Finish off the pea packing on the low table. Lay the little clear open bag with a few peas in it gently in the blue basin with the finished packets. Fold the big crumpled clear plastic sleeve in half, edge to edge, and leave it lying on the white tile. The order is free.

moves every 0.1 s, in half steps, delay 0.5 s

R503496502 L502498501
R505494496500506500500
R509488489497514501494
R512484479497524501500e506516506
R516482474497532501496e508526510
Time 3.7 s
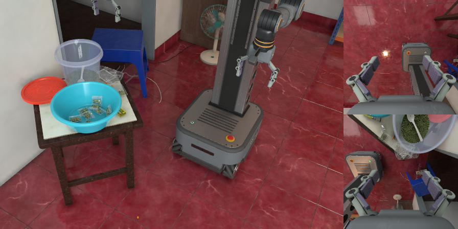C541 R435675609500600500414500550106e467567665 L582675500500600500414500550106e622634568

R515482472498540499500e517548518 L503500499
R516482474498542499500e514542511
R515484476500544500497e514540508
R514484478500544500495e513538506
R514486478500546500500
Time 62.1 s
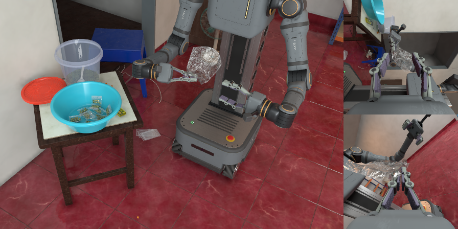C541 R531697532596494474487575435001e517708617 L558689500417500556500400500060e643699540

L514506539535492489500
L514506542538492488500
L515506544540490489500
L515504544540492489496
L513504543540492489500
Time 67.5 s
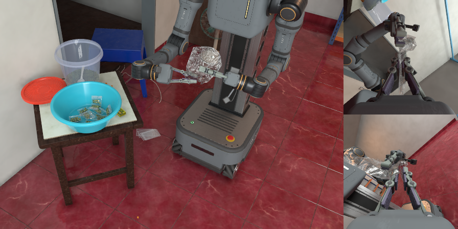C541 R531698532596494474487575435016e517707617 L540690536405485526486444418002e635708591

R427496528490504505512
R453486527480506509500 L502498501493500503500
R480476525470508515511 L502498501486502503500
R500472523465510516500 L500498500475504506500
R505470522464512518513 L501496498467504508500
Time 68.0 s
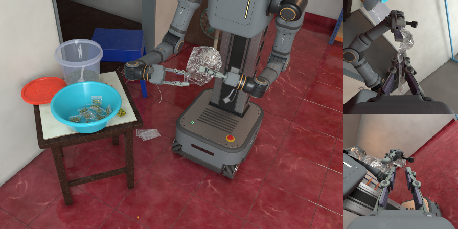C541 R520700534596495474486575435026e507705618 L541690536405485526486444418002e636708591

R505470522462512517500 L499496497463506510500
R505468522461512518512 L499498497460506511500
R506470520461510518500 L499498497460506511500
R506470520462510519512 L500496500459506510500
R506470520464512518500 L500496500459504510500
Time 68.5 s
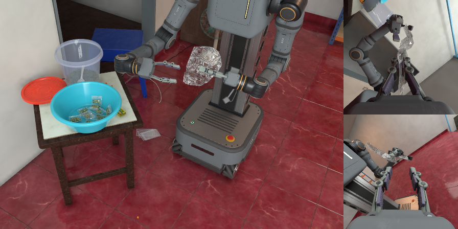C541 R512697539595497470478563425047e502703624 L541690536405485528487439422002e635709589

R505468522462512517512 L501498498459504510500
R505470522462512517500 L499498497459506510500
R506470520465510516507 L499498497460506508500
R507476516471508513500 L499496497460506508500
R504482512479506508500 L501496498460506511500
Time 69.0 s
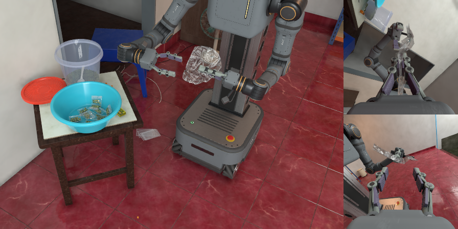C541 R513691543592500462464535413069e498702635 L540689535408487536489418444002e634710583

R502490508488504504500 L501496498460506511500
R502494504 L501498498463504510500
L499498497470504507500
L500498500478502505500
R502498501 L500498500486502503500
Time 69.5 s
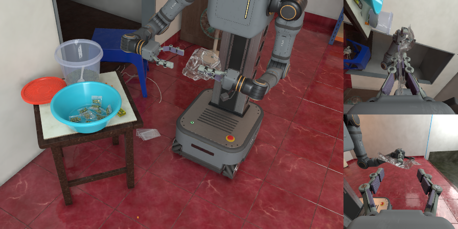C541 R514684547589500453454504412085e493696649 L540689535410494544494403475002e632710577

hold
hold
hold
R510482503499508502500
R520464505499516502495
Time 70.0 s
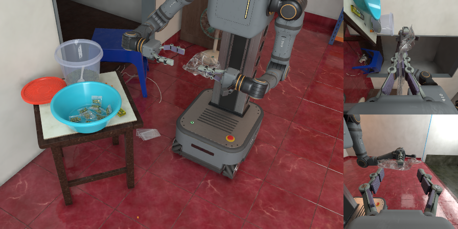C541 R514684548588500452452501412085e492695650 L539689534412499547499400497002e631710574

R537446504500524500500
R551442496500528500500
R565458478
R572478459498512499500
R574492444
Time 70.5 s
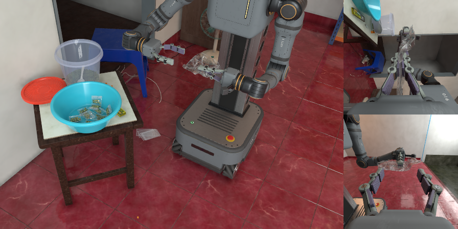C541 R515681548586500449449500414085e490692654 L539689534412500548500400500002e630710574

R571500440
R557516453
R537534471
R517548487
R507554497502500501496
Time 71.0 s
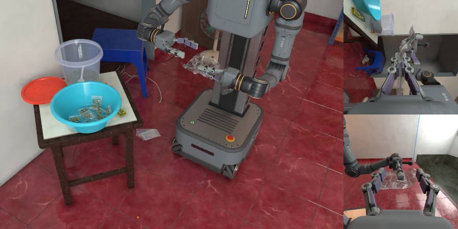C541 R526674544579499438438500421080e492692659 L539689534412500548500400500002e630710574

R502556501
R502558501502500501488
R500556500
R499554497500500500490
R498550496500500500490
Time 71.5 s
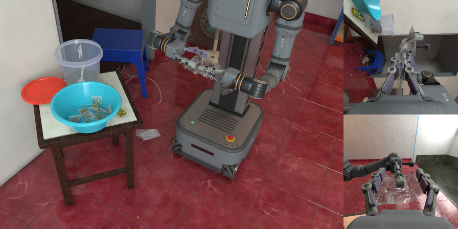C541 R536681537578499438438500422080e522709642 L539689534412500548500400500002e630710574

R497546493500500500490
R497542493502500501490
R497538493502500501490
R499530495502500501490
R498522496499500502490
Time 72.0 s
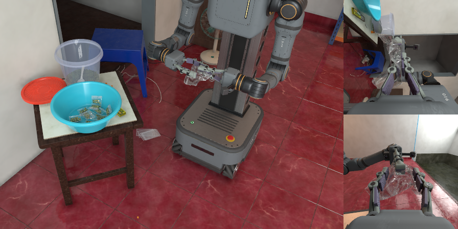C541 R535692536578499438438500422058e526709643 L539689534412500548500400500002e630710574

R499512497499500502490
R500504500500500500490
hold
hold
hold
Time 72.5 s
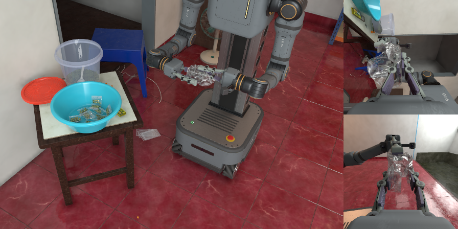C541 R535701535578499438438501422033e528709641 L539689534412500548500400500002e630710574

hold
R500496500499500502532
R500492500499500502540
R500486500500500500540
R501478503500500500540
R501464503500500500540
R501448503500500500540
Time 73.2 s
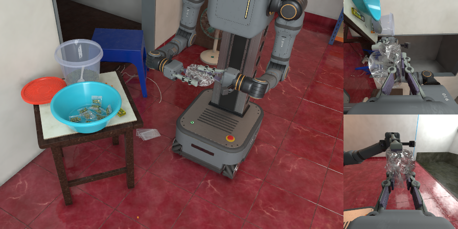C541 R535702534578499438438501422023e528709641 L539689534412500548500400500002e630710574

R502430501500500500540
R502418504500500500522
R504414505
R505420508498500499471
R505438510
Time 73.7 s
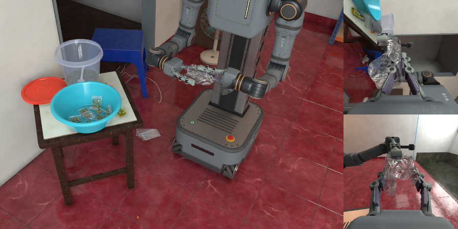C541 R534698534578500438438500422066e527709641 L539689534412500548500400500002e630710574

R505456510498500499460
R506474509498500499461
R505488508
hold
hold
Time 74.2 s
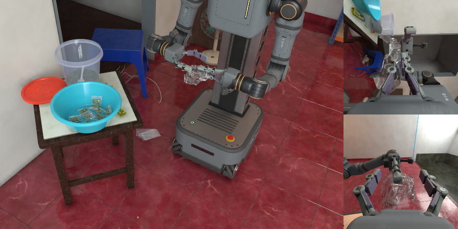C541 R535681535578500438438500422090e522709640 L539689534412500548500400500002e630710574

hold
hold
R502512501500500500496
R502526501500500500494
R502538501
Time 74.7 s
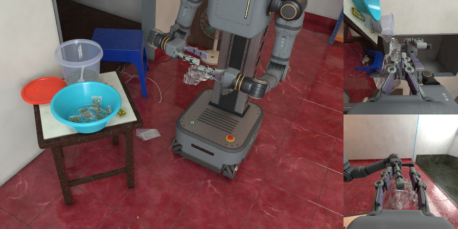C541 R536677537578499438438500422046e520709641 L539689534412500548500400500002e630710574

R502542501
R502544501
R500544500
R500544500
R501544503502500501497
R501548503
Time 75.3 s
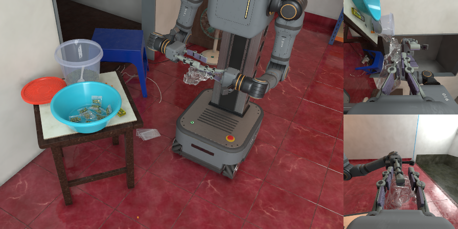C541 R536683537578499438438500422040e523709642 L539689534412500548500400500002e630710574

R501546503503500502490
R500538500
R499536497499500502496 L502500501
R498534496
R499528497500500500500
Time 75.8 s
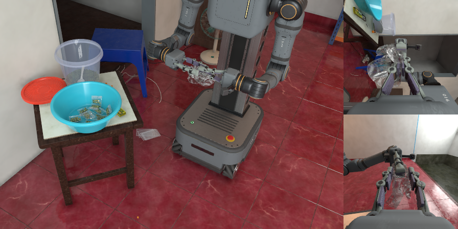C541 R536691536578499438438500422039e526709643 L539689534412500548500400500002e631710574

R499518497
hold
hold
hold
R502502504500500500490
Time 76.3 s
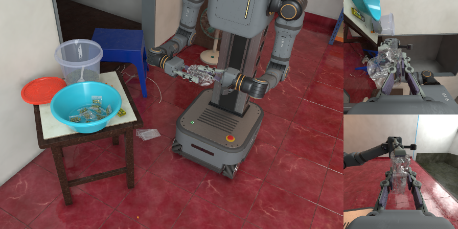C541 R535700536578499438438500422027e528709643 L540689534412500548500400500002e631710574

R503504507500500500490
R503506507500500500490
R502504504500500500490
R501502503500500500491
R502500501500500500493
R502498501500500500495
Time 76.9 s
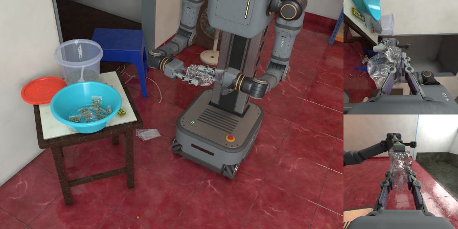C541 R535702536578499438438500422024e529709643 L540689534412500548500400500002e631710574

R502498501
hold
hold
L502498501500500500514
hold
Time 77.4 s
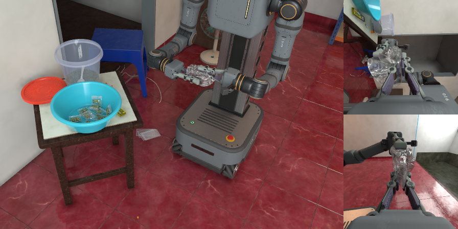C541 R536703536578499438438500422003e529709643 L540689534412500548500400500002e631710574

hold
hold
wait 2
L499496502500504500500
L495494504500512500500
L490492505500522500500
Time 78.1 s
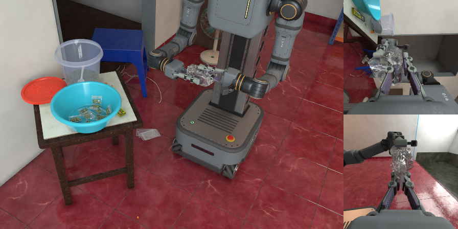C541 R536703536578499438438500422002e529709643 L540689534412500548500400500016e631710574

L486494508500530500500
L486496508500532500500
L489500510500528500500
L493502508500520500484
L497504505
hold
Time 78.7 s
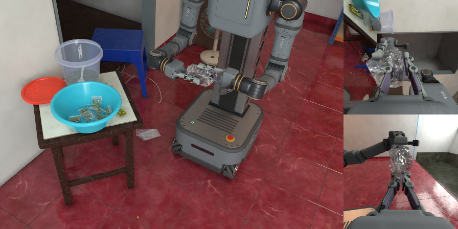C541 R536703536578499438438500422002e529709643 L538688535416500555500400500016e625710570

hold
hold
hold
hold
hold
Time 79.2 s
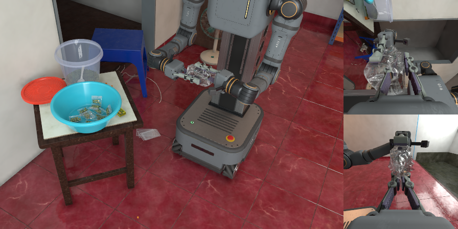C541 R536703536578499438438500422002e529709643 L536689536426500568500400500011e617709566

R500498500500506500528
R500496500500514500540
R499492502500514500540
R501486503500508500540
R501472503500502500540
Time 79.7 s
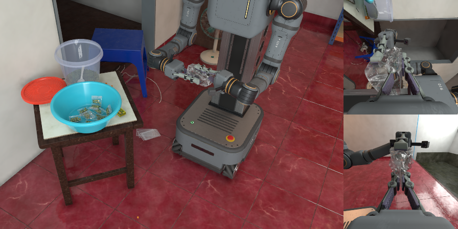C541 R536703536578499438438500422002e529709643 L536689536426500567500400500002e617709566

R502456501500500500540
R502434501499500502540
R502420501499500502520
R501414503
R501422503500500500465
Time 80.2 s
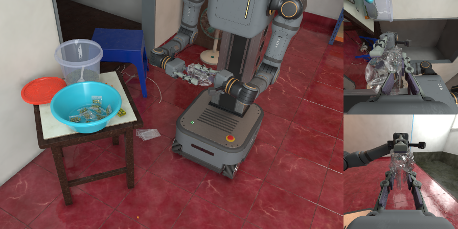C541 R535701536574499433433501426034e531709647 L536689536426500568500400500002e617709566

R501442503
R502462501
hold
R502492501
R502496501498500499500
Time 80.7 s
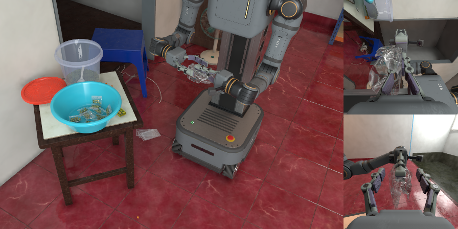C541 R535687536574500433433500426077e527708646 L536689536426500568500400500002e617709566

hold
hold
R509502494500500500495
R514504488500500500493
R519514484
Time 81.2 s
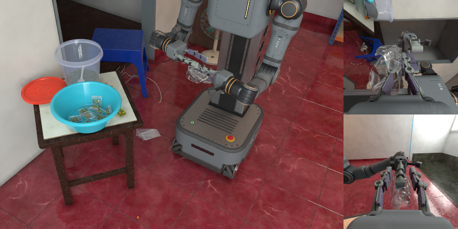C541 R535680537574500433433500426046e523708645 L536689536426500567500400500002e617709566

R517524487
R511534493
R504538498
R502540501
R502542501
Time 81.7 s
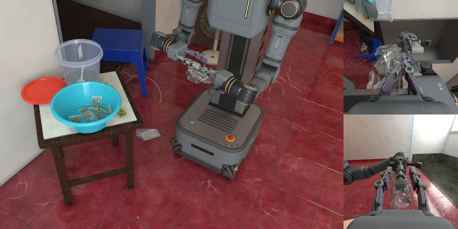C541 R537681535574499433433500426039e529709642 L536689536426500567500400500002e617709566

R502542501500500500497
R502542501500500500490
R502540501500500500490
R502538501502500501490
R501536503502500501490
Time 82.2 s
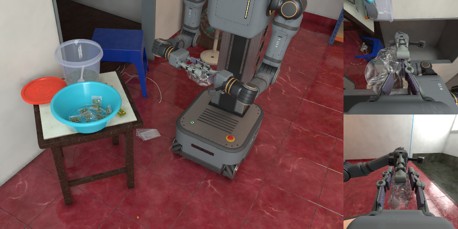C541 R539690534574499433433500426039e534710641 L536689536426500567500400500002e617709566

R501532503500500500490
R499522502500500500490
R500514500
hold
hold
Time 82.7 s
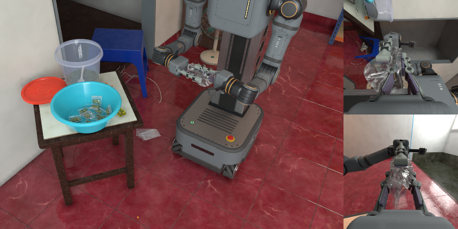C541 R539699534574499433433500426021e536709642 L536689536426500567500400500002e617709566

hold
hold
R497492505500492500512
R492488509500484500500
R488488512499472502500
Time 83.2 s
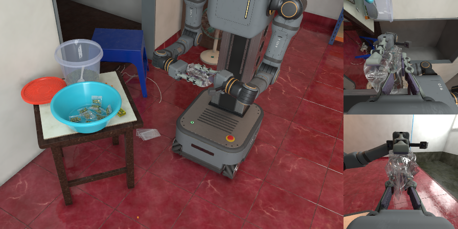C541 R539702534574499433433501426011e536709643 L536689536426500567500400500002e617709566

R486490512500466500507
R488494509500462500500
R491498506500462500493
R496504502499468502500
R499506502499476502500
R502506501500486500500
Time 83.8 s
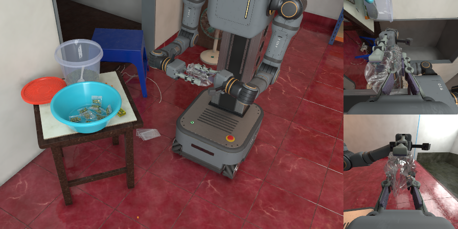C541 R537701535582499443443500418023e529710638 L536689536426500567500400500002e617709566

R502504501
hold
hold
hold
R502498501500500500492
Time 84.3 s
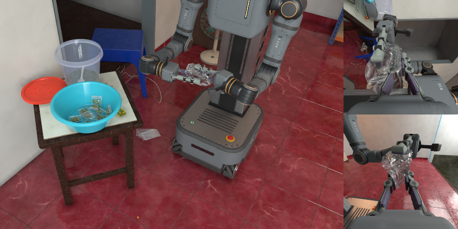C541 R535702536593499462462500407016e523710627 L536689536426500567500400500002e617709566

R502498501500500500492
R502498501500500500492
hold
hold
R502498501499500502495
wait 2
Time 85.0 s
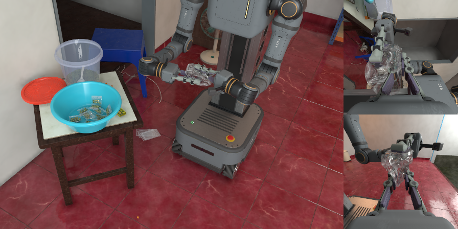C541 R536702536593499463463500407013e523710627 L536689536426500567500400500002e617709566

hold
hold
hold
hold
hold
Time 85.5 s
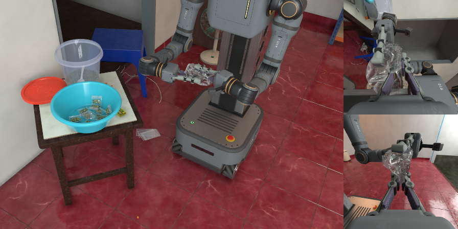C541 R536702536593500463463500407002e523710627 L536689536426500567500400500002e617709566

hold
L502498501500500500512
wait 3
R499498502
hold
L508500495
L520498482
L536498468
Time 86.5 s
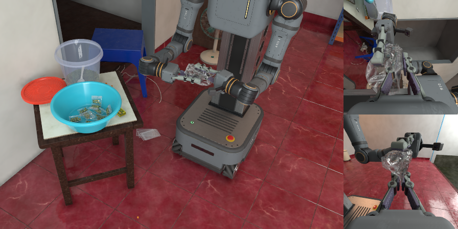C541 R536702536593500463463500407002e523710627 L536689536426500567500400500014e618709566

L550498456
L559498449
L561500446
L561498446
L559498445
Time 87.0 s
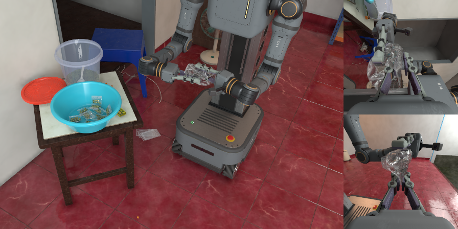C541 R535702536593500463463500407002e523710627 L537689535426500567500400500014e619709564

L554498453507498497503
L543498468516496489500
L530498485527494483507
L517498499531494479500
L510498506534492479503
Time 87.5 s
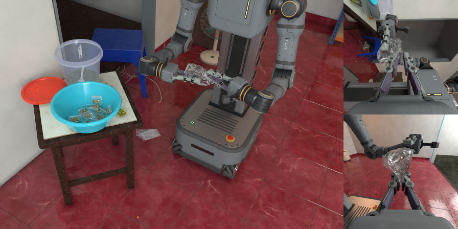C541 R536702536593500463463500407002e523710627 L551689523426500568500400500014e636705551

L506498509537492478500
L506498509537492478503
L506498509537494478500
L508498510535494477503
L508498510535492477500
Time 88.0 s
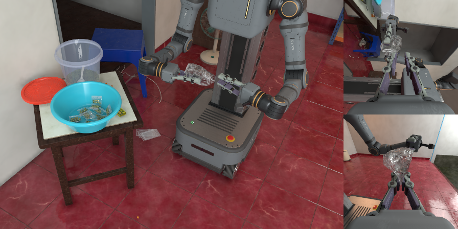C541 R536702536593500463463500407002e523710627 L558689517424497565491402485022e644703549

L508498510535492477504
L506498509535492477500
L506498509537492478503
L506498509537492478500
L508500510536492480503
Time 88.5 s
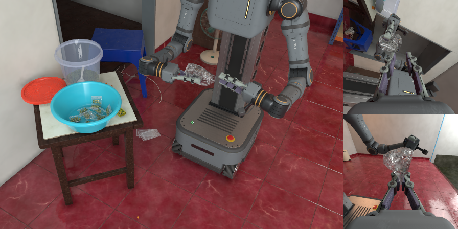C541 R536702536593500463463500407002e523710627 L560689519419494559476413458030e651702553

L506498509534492479500
L506500509534492479503
L506498509535492477500
L508498510535494477504
L508498510535494477500
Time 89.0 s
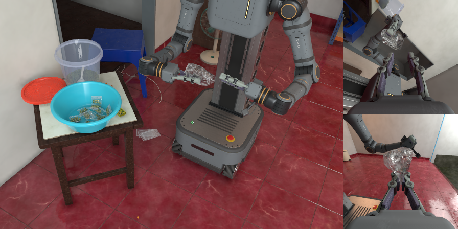C541 R536702536593500463463500407002e523710627 L561689520415493552467431436037e657701556

L506500509537492478503
L506498509537492478500
L506500509534492479503
L506498509534492479500
L508500507530494481500
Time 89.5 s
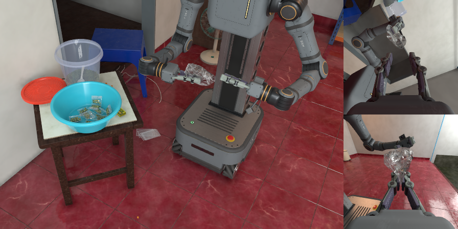C541 R536702536593500463463500407002e523710627 L563689522411494545461456419048e665697558

L506498506524494484500
L504498505515496490500
hold
hold
hold
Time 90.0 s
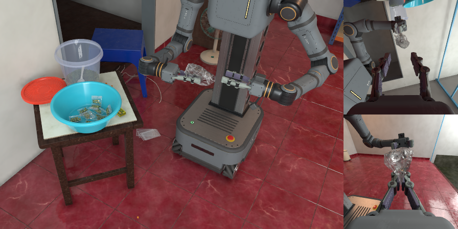C541 R536702536593500463463500407002e523710627 L564689524408498538462489408054e676689558

L482502506500500500510
L462504512500500500513
L438504521
L424502529
L418500534
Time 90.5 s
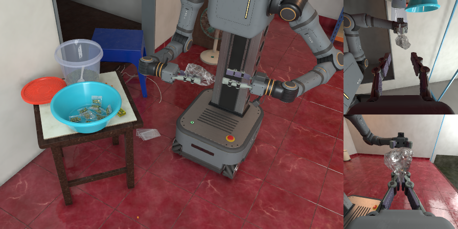C541 R536702536593500463463500407002e523710627 L565689524407500536464500407054e678687558

L416498538
L418498539
L421496538
L431498533
L447498526
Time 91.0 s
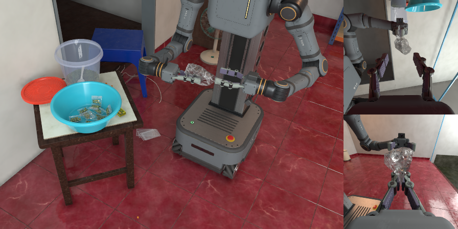C541 R536702536593500463463500407002e523710627 L556690527407499536464500407067e663700566

L469498516
hold
hold
L502498501498500499479
hold
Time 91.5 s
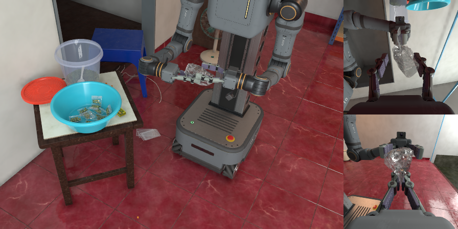C541 R535702536593500463463500407002e523710627 L537690535407499536464500407067e627710584

hold
hold
hold
hold
L502498501500500500490
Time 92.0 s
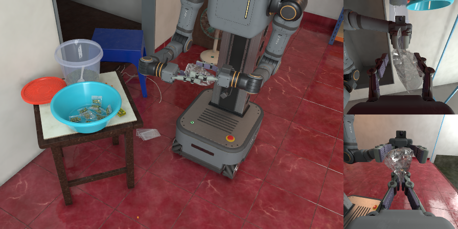C541 R536702536593500463463500407002e523710627 L534690536407500536464500407063e624710585

L502498501500500500490
L502496501500500500490
L502492501500500500490
L500488500500500500490
L500488500499500502490
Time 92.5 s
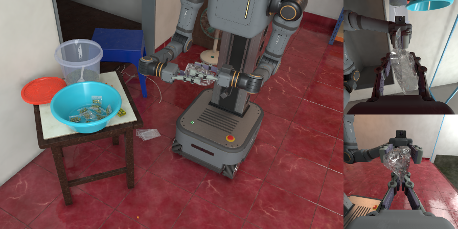C541 R535702536593500463463500407002e523710627 L534690536407500536464500407045e624710585

L502490501499500502490
hold
hold
hold
L500500500500500500492
